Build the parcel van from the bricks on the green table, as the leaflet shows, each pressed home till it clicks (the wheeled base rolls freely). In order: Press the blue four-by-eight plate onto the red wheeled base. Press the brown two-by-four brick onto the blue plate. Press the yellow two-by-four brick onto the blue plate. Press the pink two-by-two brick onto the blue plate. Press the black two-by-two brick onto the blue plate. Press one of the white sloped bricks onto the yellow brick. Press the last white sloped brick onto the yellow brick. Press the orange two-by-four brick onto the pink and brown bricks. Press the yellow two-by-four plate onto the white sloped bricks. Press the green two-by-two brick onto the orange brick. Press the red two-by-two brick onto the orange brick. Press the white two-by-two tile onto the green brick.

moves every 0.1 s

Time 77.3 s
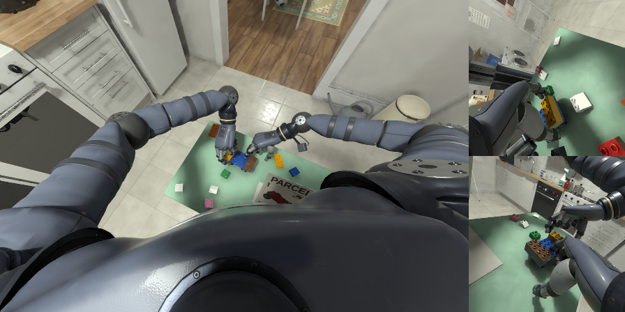C567 R522652314478593469403478505052t515501624i515593625m506544574r490540566l479539560e616580293 L494648319534592482548500588077t514500624i523408625m506407625r490459561l478461555e433583305 E487567

R501502500 L500499501l500500503
R501494500 L500491500r500500502
R502482501 L500481500t500495500i500504500m500504500r500500505l501500503
R505468505502498500500i500499500e508480501 L499472497501497501500t500487500i500512500m500512500r500500504e486486504
R510462511505496502500i501504499e510477499 L497469493502493502500t500487500i500512500m500512500
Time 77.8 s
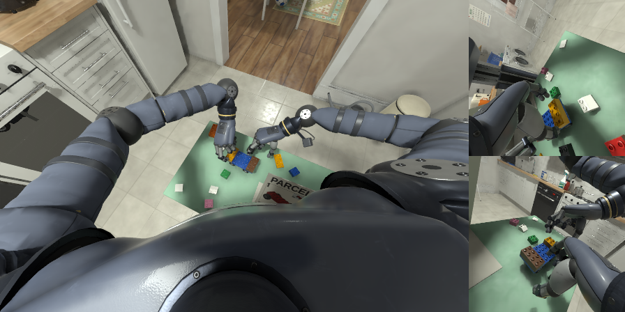C567 R524643316479593471402478502049t515501624i514587626m506544574r490540566l479539560e618576292 L494639318533593484545499589060t515491624i523416625m506415625r490460566l479461559e430580305 E487567

R517470519509492504500i501505499e509482497 L495478487503488503500t500499500i500501500m500503500
R524481526511489506500 L494490484502484503500t501489499i500505500m500505499r500500499l500500499
R527490530512488507500i500502500 L494497483501482503500t500498500i500504500m500504500r500500501l500500501
R528494531513488507500 L495499483501482503500t500496500i500505500
R528496530514488506500i500501500 L494500483501482503500t500490499i500505499m500505499r500500499l501500500
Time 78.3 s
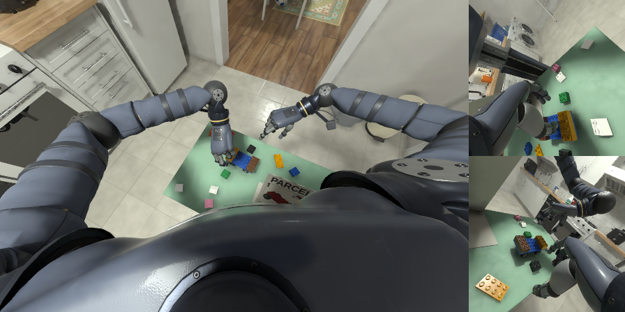C567 R536635329473595486407471480051t515501624i515592625m506544574r490540566l479539560e622570291 L491635311530595497520497598046t515484624i523422626m506422625r490460566l479461560e416579302 E487567

R527497529514488505500 L494501483501482502500t502474495i499512498m500512497r500500497l501500497
R527499529514487504500 L494502483500482502500t500502500i500499500m500499500r499500500l500500499
R527500530514487504500 L493503484499482501500r500500501l500500501
R525501528514489503500 L493503484499482501500i501493501m500493502
R522501525513490502500 L494503484499481501500e478502485
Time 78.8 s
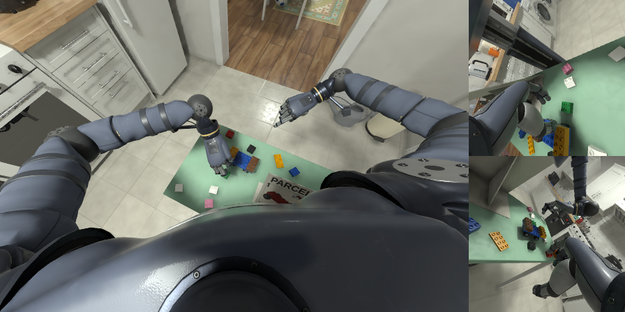C567 R551634347466594506418473450052t515501624i515592625m506544574r490540566l479539560e620571293 L487636302526596508482497598045t515483624i524423625m506423625r490460566l479461560e403583294 E487567

R517501518510492501500 L495502483499481501500
R512501513506495501500 L494503484499482501500
R506502506503498500500 L494503484498482500500
R501501502 L494503484498482500500
L494503484498482500500
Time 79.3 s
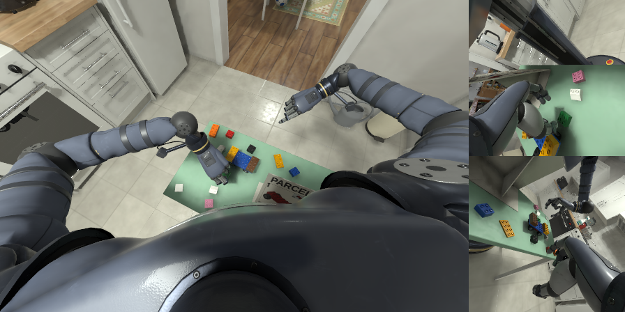C567 R556635352464593511422477443052t515501624i515592625m506544574r490540566l479539560e619573295 L484638293520597513449499586046t515483624i524423625m506422625r490460566l479461560e392584285 E487567

L494502484498482500500
L494502484497482500500
L494503485497482501500
L494503485497482501500
L494503485497482500500
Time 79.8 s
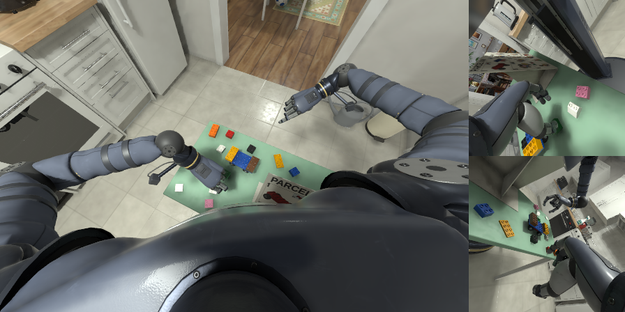C567 R556635352464593511421477443052t515501624i515592625m506544574r490540566l479539560e619573295 L480639285515598514423502564046t515483624i524423625m506422625r490460566l479461560e383586273 E487567

L494503485497482500500
L494503485496482501500
L495503485496482501500
L495503485496482501500
L494504486496483502500
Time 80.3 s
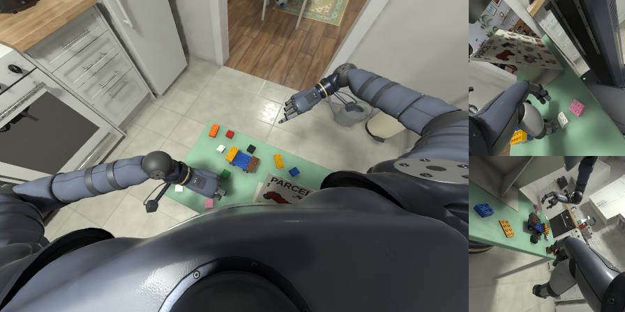C567 R556635352464593511421477443052t515501624i515592625m506544574r490540566l479539560e619573295 L477641277509599511406504534046t515483624i524423625m506422625r490460566l479461560e377587261 E487567

L494505486495483502500
L495506486495482502500
L495506486495483502500
L495509487495484503500
L496512489495486503500
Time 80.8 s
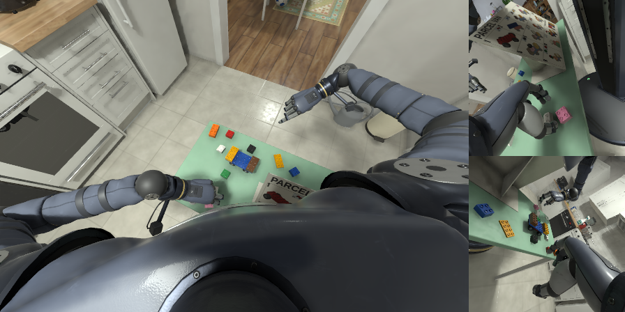C567 R556635352464593511421477443052t515501624i515592625m506544574r490540566l479539560e619573295 L474645270502600502400502503046t515483624i524423625m506422625r490460566l479461560e374589249 E487567

L497513492496491502500
L498513496498495501500
L499509498
hold
hold
L500500500
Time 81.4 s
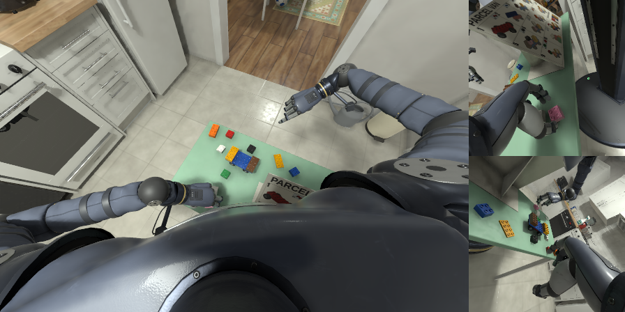C567 R556635352464593511421477443052t515501624i515592625m506544574r490540566l479539560e619573295 L473649268500600500400500496046t515483624i524423625m506422625r490460566l479461560e374591245 E487567

L500502500
L500510500500499500500
L501517500
L500518500
L500515501
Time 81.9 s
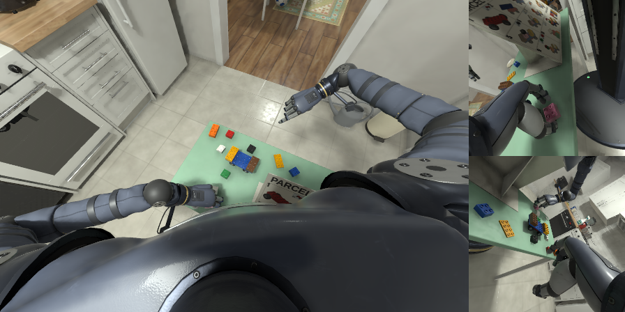C567 R556635352464593511421477443052t515501624i515592625m506544574r490540566l479539560e619573295 L473656268500600500400500495046t515483624i524423625m506422625r490460566l479461560e375593245 E487567

L500509500
hold
hold
Lt500495500i500504500m500504500
Lt500487500i500512500m500512500
Li500512500m500512500
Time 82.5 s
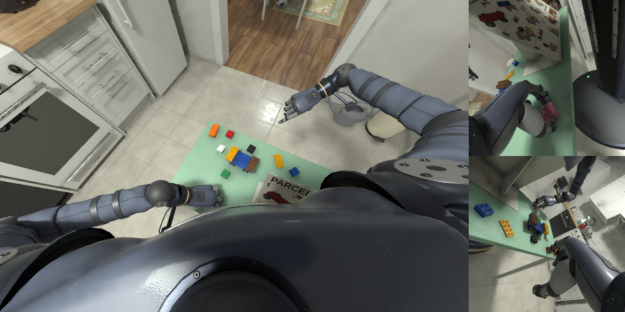C567 R556635352464593511421477443052t515501624i515592625m506544574r490540566l479539560e619573295 L473657268500600500400500495036t515479624i524427626m506427625r490460566l479461560e375593244 E487567

Lt500490500i500512500m500512500
Lt501494498i499503499m500503498
Lt503475492i498510496m499509495r500500498l500500498
Lt505460482i497517493m499516491r500500497
Lt505458480i497520492m499519491l501500497
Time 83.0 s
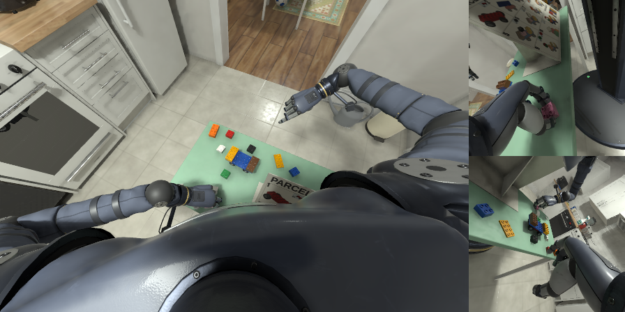C567 R556635352464593511421477443052t515501624i515592625m506544574r490540566l479539560e619573295 L473657268500600500400500495026t515473624i523432625m506432625r490460564l479461558e375593244 E487567

Lt505458480i497523492m499522491r500500497l501499497
Lr500500497
Lr500500497l500500498
Lr500500497l500500498
hold
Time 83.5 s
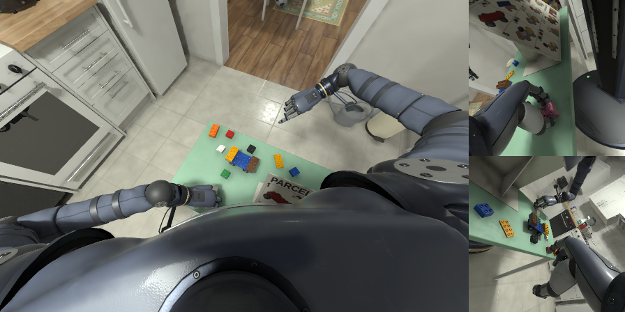C567 R556635352464593511421477443052t515501624i515592625m506544574r490540566l479539560e619572295 L473657268500600500400500495025t515473624i522432625m506433625r490460559l479460554e375593244 E487567

L500498500r500499497l500499498
L500491500e498495505
L501482501501502500500e497493507
L503477504502506499500t504458479r499499499l500499498
L506476507504511497500
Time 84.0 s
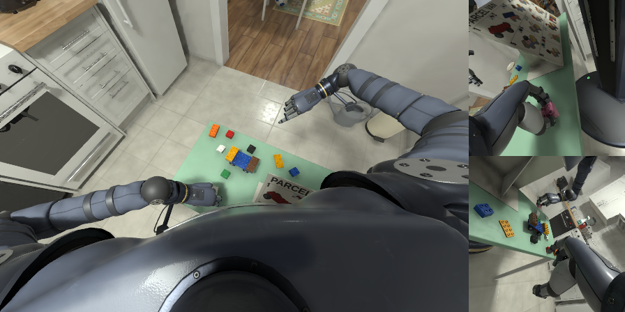C567 R556635352464593511421477443052t515501624i515592625m506544574r490540566l479539560e619573295 L474650269502600502400502502025t515473624i522432625m506433625r490459557l478459551e374591247 E487567

L509479510505515497500
L509483511505517497500r500499499
L509487512505518498500
L510488512505517498500
L510489512504517498500
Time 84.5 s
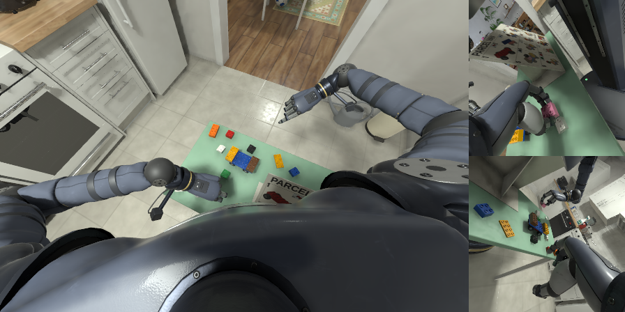C567 R556635352464593511421477443052t515501624i515592625m506544574r490540566l479539560e619573295 L480641275509599510406505533025t515472624i522432625m506433625r490458556l478459551e377589260 E487567

L510491512504518499500
L510492512505518500500
L511492512504518500500
L511492512504518501500
L510493512504517502500
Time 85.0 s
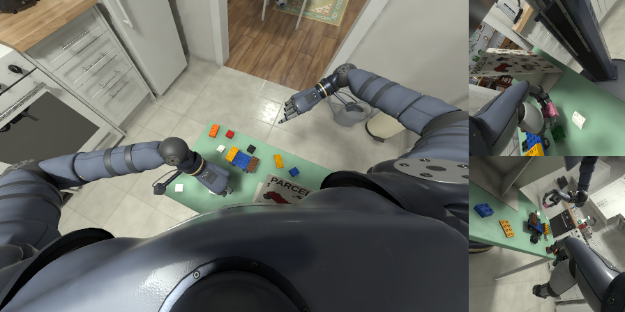C567 R556635352464593511421477443052t515501624i515592625m506544574r490540566l479539560e619573295 L486637282513598515422500563025t515472624i522432625m506433625r490458556l478459551e385587275 E487567

L510494512504517502500
L511494513503518502500
L511494513503518502500t503459480m499522490r500499500
L511495513503518502500
L511495512502518503500
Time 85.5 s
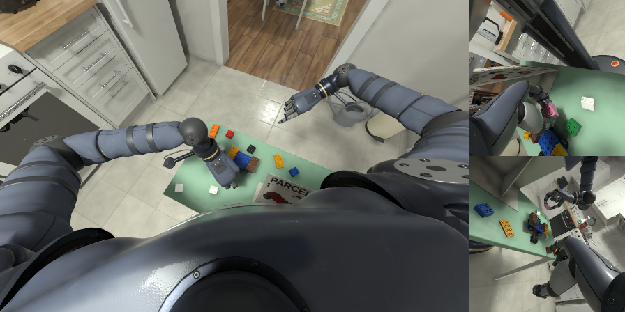C567 R556635352464593511421477443052t515501624i515592625m506544574r490540566l479539560e619573295 L492634289514598516448494585025t514472624i522432625m504433625r490457556l478459551e397584289 E487567

L511495512502518504500
L511496513502518504500
L511497513502518504500
L511497513501517504500
L511497513501517504500
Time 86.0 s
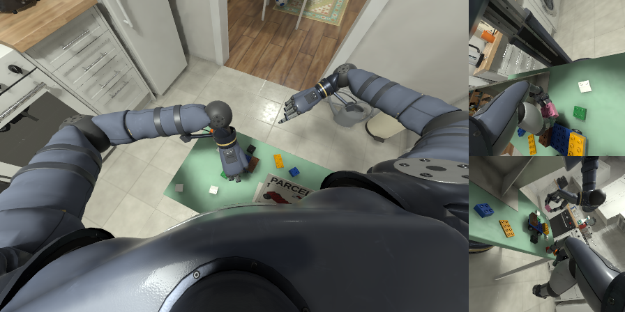C567 R556635352464593511421477443052t515501624i515592625m506544574r490540566l479539560e619573295 L498632296512598514479488597025t514472624i522432625m504433625r490457556l478459551e412580300 E487567

L511498513500518504500e529490516
L511498512500518504500e530488515
L511499512500518505500
L511500513499517505500
L510501513498517505500
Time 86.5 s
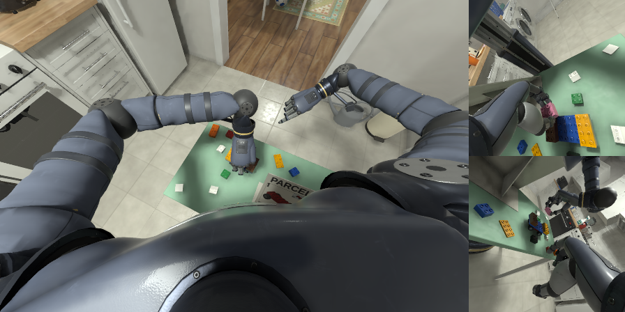C567 R556635352464593511421477443052t515501624i515592625m506544574r490540566l479539560e619573295 L504632303508599509514489599025t514472624i522432625m504433625r490457556l478459551e429575307 E487567

L510502513498518505500
L511504513498518505500
L511506512497517505500
L510510511496515504500
L509513510496513504500
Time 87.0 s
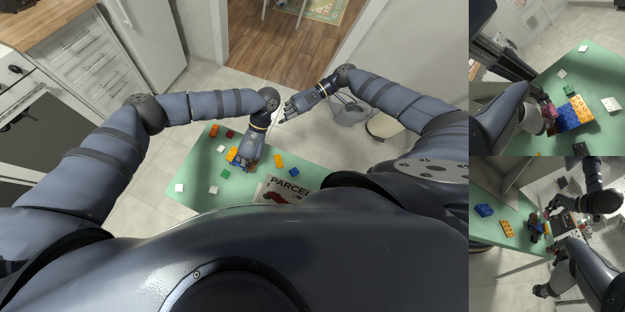C567 R556635352464593511421477443052t515501624i515592625m506544574r490540566l479539560e619573295 L509635309502600501544498590025t514472624i522432625m504433625r490457556l478459551e447573309 E487567

L505516506498508503500e521513493
L502516502500504501500
L500510500
hold
L500500500
hold
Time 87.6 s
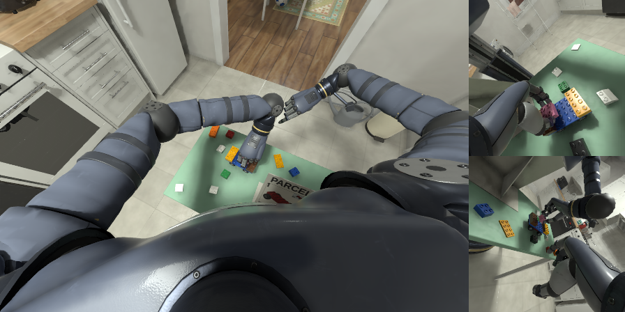C567 R556635352464593511421477443052t515501624i515592625m506544574r490540566l479539560e619573295 L510641310500600501549500587025t513472624i522432625m504433625r490457556l478459551e454577307 E487567

L500500500500500500500
L499502501499501501500
L499505502499501502500
L499507501
L499508500
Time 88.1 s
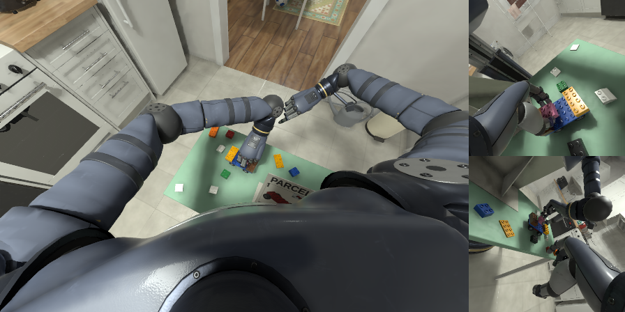C567 R556635352464593511421477443052t515501624i515592625m506544574r490540566l479539560e619573295 L510642311498600500550501587025t513472624i522432625m504433625r490457556l478459551e455578306 E487567

L499508500
L500508500e502508496
L500507500e501511495
L501506499e501509496
L501505499e501505497
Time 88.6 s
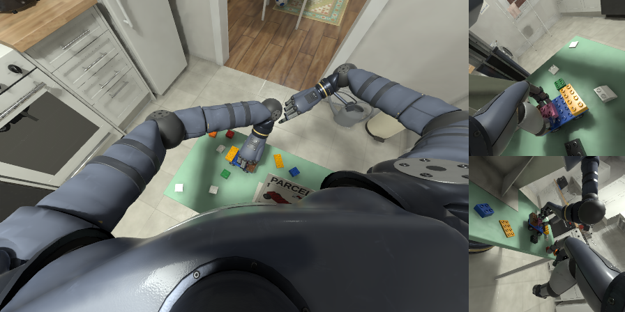C567 R556635352464593511421477443052t515501624i515592625m506544574r490540566l479539560e619572295 L510647310498600499550501587025t513472624i522432625m504433625r490457556l478459551e456582304 E487567

Lt503459480m501522489
L499501500
L499501501
L499501500
hold
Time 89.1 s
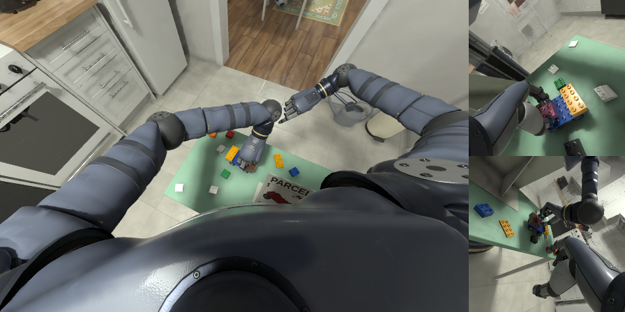C567 R556635352464593511421477443052t515501624i515592625m506544574r490540566l479539560e619573295 L510647310498600500550501587025t512472624i522433625m506432625r490457556l478459551e456582304 E487567

L500501499
hold
L501501499
L501501500500501500500
hold
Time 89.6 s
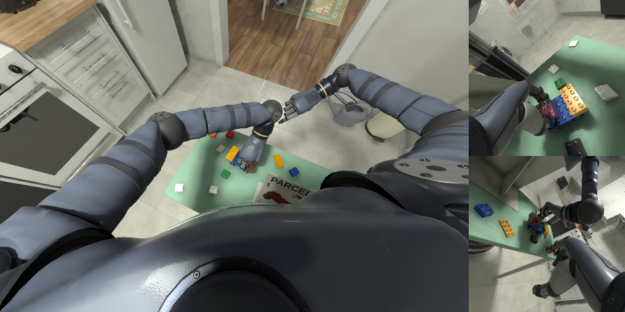C567 R556635352464593511421477443052t515501624i515592625m506544574r490540566l479539560e619573295 L510647310498600500550501586025t512472624i522433625m506432625r490457556l478459551e456582304 E487567

L500500501
R500500500
L499501501
Lt506459481i499522492
L499502499
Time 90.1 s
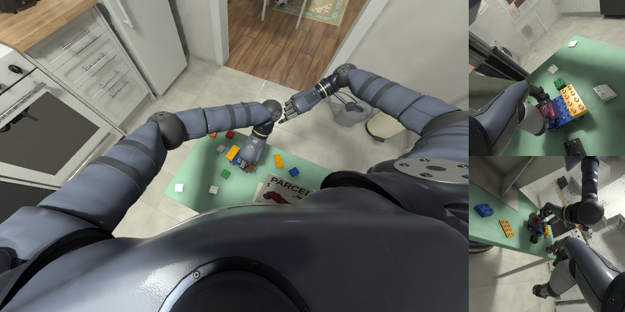C567 R556635352464593511421477443052t515501624i515592625m506544574r490540566l479539560e619573295 L510647311498600500551501586025t512472624i524433625m506432625r490457556l478459551e456582304 E487567

L500504499
L500507499t507459480
L499508499501500500500
L499508499
L499508500
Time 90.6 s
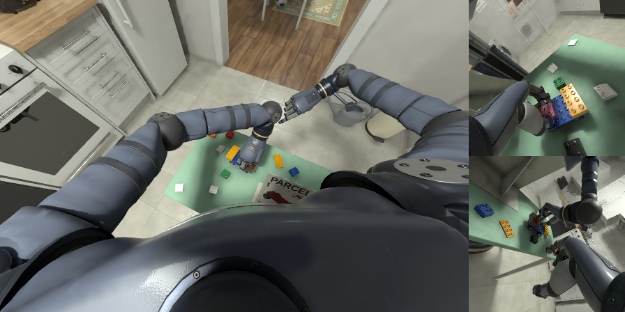C567 R556635352464593511421477443052t515501624i515592625m506544574r490540566l479539560e619573295 L510648311498600501550500586025t512473624i525434625m506433625r490457556l478459551e456583304 E487567

L499509500
Lt508458480m499521491
L499508500
L499506500
L499505501
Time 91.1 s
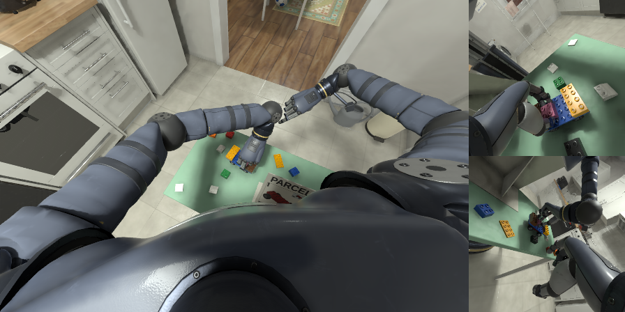C567 R556635352464593511421477443052t515501624i515592625m506544574r490540566l479539560e619573295 L510648311498600501551500586025t513473624i525434625m506433625r490457556l478459551e456583304 E487567

L499503501499500500500
L499501500
hold
hold
hold
L500500500
